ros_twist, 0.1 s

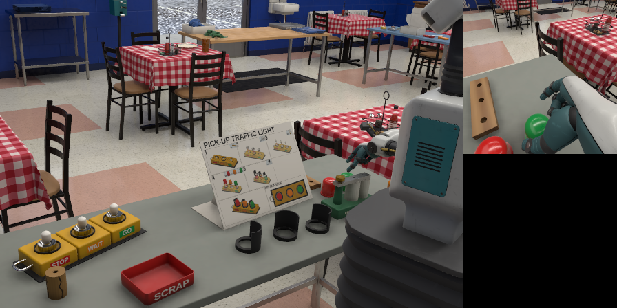R 501 -625 105, 50 29 -82, 50 -86 1, 50, tips 15 2 124, 15 91 125, 7 44 74, -10 40 66, -21 39 60. Base. Camera -322 1088 854, 59 -72 -37, -76 -65 4

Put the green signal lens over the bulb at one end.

twist: {linear: {x: -0.008, y: -0.001, z: -0.004}, angular: {x: 0.00, y: 0.00, z: 0.00}}
gripper: {position: 0.050}
thumb: {thumb_x: 0.000, thumb_y: 0.000, thumb_z: 0.000}
index: {index_x: 0.000, index_y: 0.000, index_z: 0.000}
middle: {middle_x: 0.000, middle_y: 0.000, middle_z: 0.000}
ring: {ring_x: 0.000, ring_y: 0.000, ring_z: 0.000}
little: {little_x: 0.000, little_y: 0.000, little_z: 0.000}
cmd_vel: {linear: {x: 0.000, y: 0.000}, angular: {z: 0.00}}
